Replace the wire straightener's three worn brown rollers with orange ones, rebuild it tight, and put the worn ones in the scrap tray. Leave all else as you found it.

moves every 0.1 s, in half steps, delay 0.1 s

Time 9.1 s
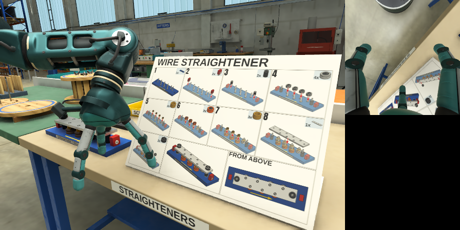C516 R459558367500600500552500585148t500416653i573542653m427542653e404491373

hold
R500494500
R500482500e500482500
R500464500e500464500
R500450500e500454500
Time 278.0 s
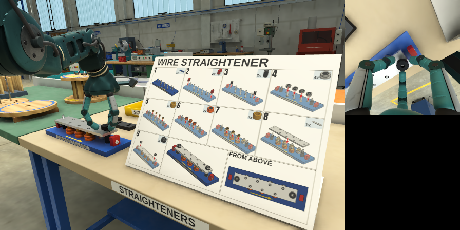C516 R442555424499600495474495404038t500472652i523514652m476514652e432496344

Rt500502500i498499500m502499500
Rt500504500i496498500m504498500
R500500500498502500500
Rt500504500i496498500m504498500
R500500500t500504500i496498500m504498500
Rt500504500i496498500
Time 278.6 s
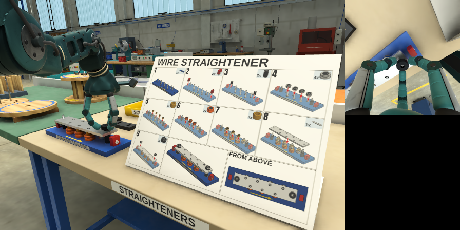C516 R443555424499600494473494404030t500477652i520511652m480512652e433496345

R500500498500506500500t500504500i500500499m499500500
R500500498500530500500t500504498i494496497m506496497
R500500498500560500500t500512494i483490490m518490490
R500500498500590500500t500520489i473485483m527484483
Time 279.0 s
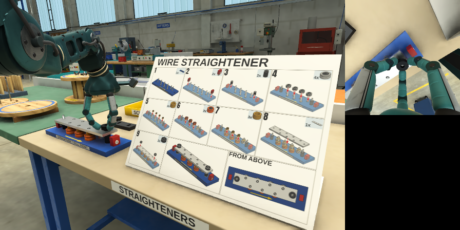C516 R443555424498600494466494406026t500479653i518511652m481511652e432496345

R500500500500608500500t500522488i473484482m528484482
R500500500500618500500
R500498500500618500500
R500498500500620500500
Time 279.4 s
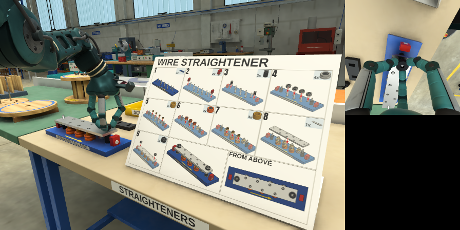C516 R443555424494600497413493451023t500480651i517510651m483510651e430493351

R500500500498620500500
R500498500498620500500
R500498500500618500500
R500498500500618500500
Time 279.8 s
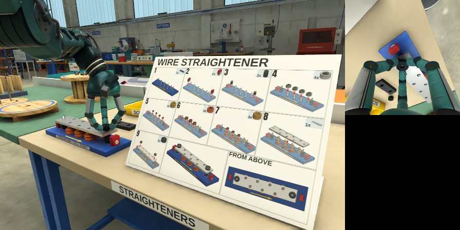C516 R442555424494600502405493532023t500480651i517510651m483510651e429485363

R500498500500618500500
R500498500500620502500
R500500500500620502500
R502500500500620502500
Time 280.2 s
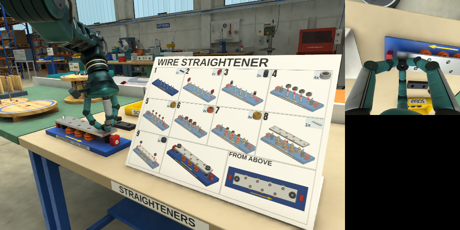C516 R442555424498600506460493592023t500481651i517510651m482510651e433473374

R502498500500620502500
R502500500500620502500
R502500502502620500500
R502500500502620500500
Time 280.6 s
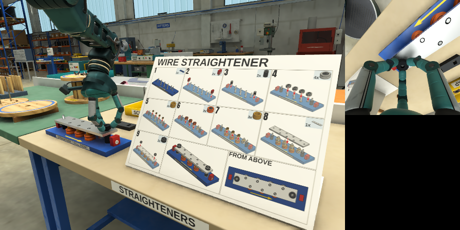C516 R442555424503600505541494591023t500481651i517510651m483510651e439469377

R502500500502620500500
R502500500502620502500
R502500500502620500500
R502500500504620500500
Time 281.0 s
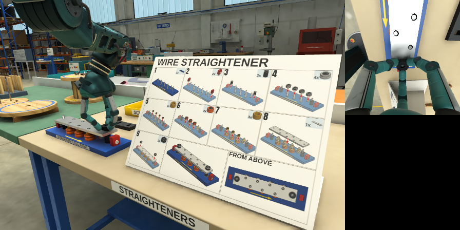C516 R442555424507600501595493531023t500481651i517510651m483510651e442481366

R502500500504622500500
R502500498504622500500
R502500498502620498500
R502500498502620498500
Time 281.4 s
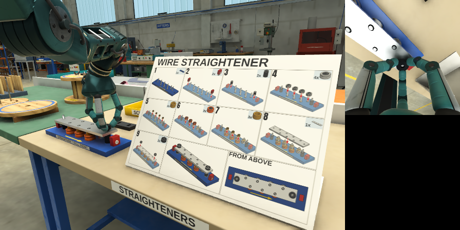C516 R442555424505600496586493449023t500481651i517510651m483510651e440491353

R502500498502618498500
R502500498504604498500
R502500498504582498500
R500500498502548498500
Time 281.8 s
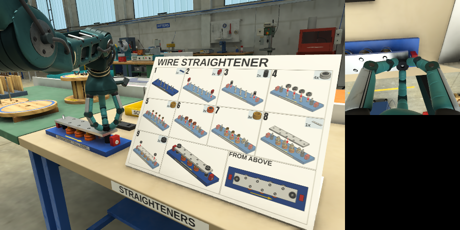C516 R443555424501600493524493403023t500481651i517510651m483510651e435496346

R500500500
hold
hold
Rt500511496i486492493m515491493
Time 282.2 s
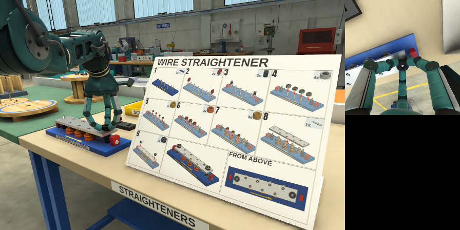C516 R443555424500600493503493400023t500481651i517510651m483510651e434496345

R500500498500494500500t500501500i499500500m501500500
R500500498500470500500t500499500i501500500m499500500
R500500498500440500500t500499500i501501500m499501500
R500502498500412500500t500499499i501501499m499501499
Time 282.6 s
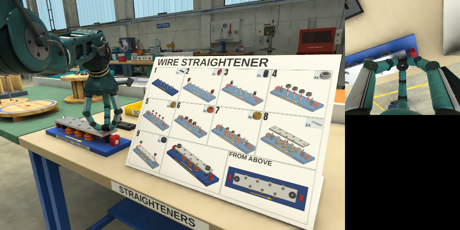C516 R443555424501600493511493401026t500479652i518511652m481511652e435496345

R500500500500392500500t500498499i502501499m498501499
R500500500500382500500t500498499i502501500m498501500
R500498500502380502500m498501500
R502498502500380502500
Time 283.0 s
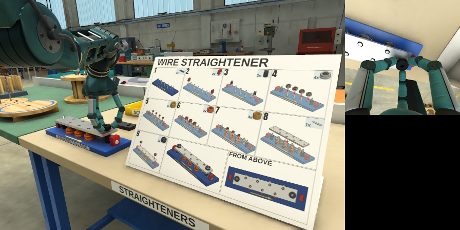C516 R442555424505600495572493431031t500476651i520512651m479512651e438493350

R502498502500380502500t500501500i502501500
R500498502500382500500t500500501m499501500
R500500500500382500500t500499501
R500500500500382500500t500498501i502501501m498501501
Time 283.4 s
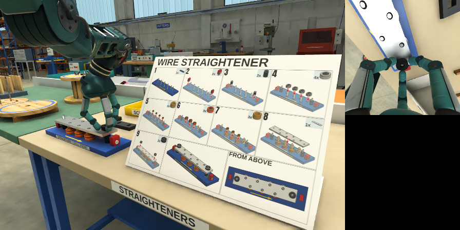C516 R443555424507600501599493508033t500476651i522512652m478513652e442485361

R500498500498380500500t500498501
R500498500498380500500
R498498500498380500500t500499500
R500498500500382500500
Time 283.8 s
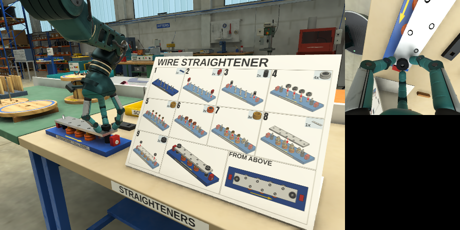C516 R443555424504600505560493580037t500473653i523513653m477513652e441473374

R500498500500380500500
R500500500500380500500
R500500500500382498500
R498500500500382498500
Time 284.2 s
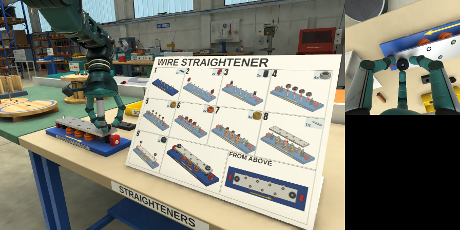C516 R443555424498600506481493598037t500473652i523513653m477514652e435469378

R498500500500382498500
R500502500500380500500
R500502500500380500500
R500500500502380500500
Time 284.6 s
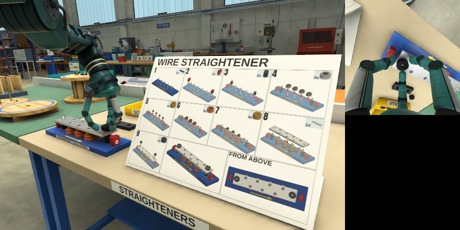C516 R443555424494600503415493551037t500473652i523513653m477514652e430481367

R500500500502380500500
R500500498502382500500
R500500500502382500500
R500502500502382500500
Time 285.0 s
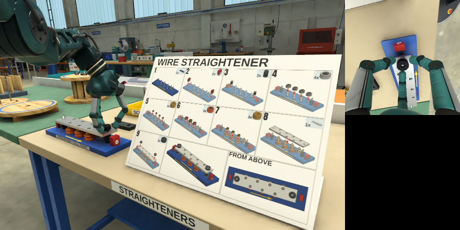C516 R443555424493600497405493470037t500473652i523513653m477514652e429491355

R500502500502384500500
R500500500502398500500
R500500500502420500500
R500500500502454500500
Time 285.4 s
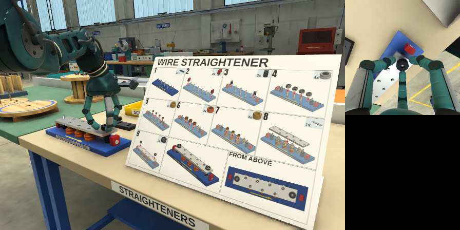C516 R442555424497600494455493411037t500473652i523513653m477514652e432496346

R500500500500482500500
R500500500500496500500
hold
hold
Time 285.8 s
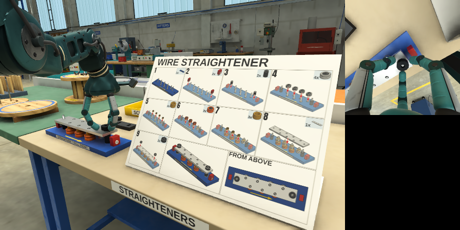C516 R442555424498600494474494404037t500473652i523513653m477514652e433496345

Rt500502500i497498500m502499500
R500500498500502500500t500505500i495497500m504498500
hold
Rt500505500i495497500m504497500
R500500500500502500500t500505500i495497500m504497500
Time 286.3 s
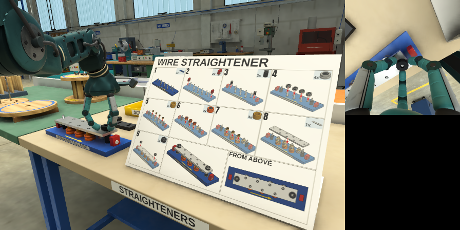C516 R443555424498600494473494404030t500477652i519511653m479512652e433496345

R500500500500506500500t500499500i499500500m504497500
R500500500500530500500t500505498i493496497m506496497
R500502500498560500500t500514493i482490489m517490490
R500502500498590500500t500521489i474485483m525486484
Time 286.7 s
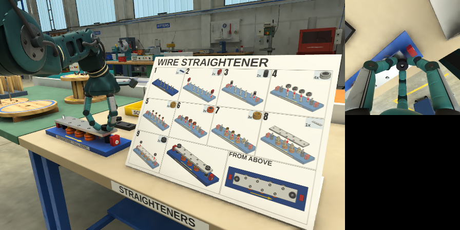C516 R443555424498600494466494406026t500478653i518510653m482511653e432496345

R500500500500608500500t500517492i480488488m520488488
R500500500500616500500t500518491i478487486m522487486
R500498500500618500500t500520490i475485484m525486484
R500498500500620500500t500522488i472484481m527484481
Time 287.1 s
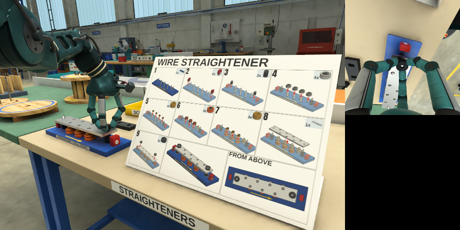C516 R443555424494600497413493450023t500480652i516509652m483510652e430493351

R500500500500620498500
R500498500498620500500i473484481
R500498500498620500500t500522489m527484482
R502498500500620500500
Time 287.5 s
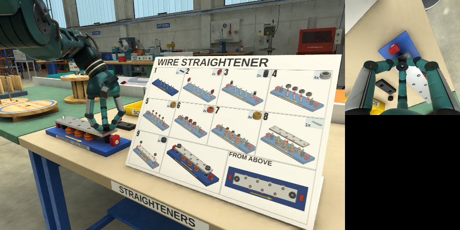C516 R442555424494600502405494531022t500480651i516509652m483510652e429485363

R500498500500618500500
R502498500500618502500
R502498500500620502500
R502498500500620500500
